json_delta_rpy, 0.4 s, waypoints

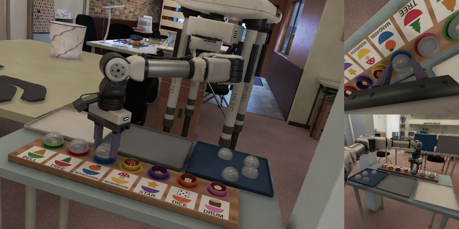R 844 -1 51, 0 0 -100, -12 -99 0, 49. Base. Camera 1405 417 411, -87 -38 -32, -45 88 17

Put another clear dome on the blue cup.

{"arm": {"position": {"x": -0.3, "y": -0.6, "z": -3.5}, "grip": 0.44}, "base": {"forward": -0.2, "left": 0.1, "turn_left": 0.0}}
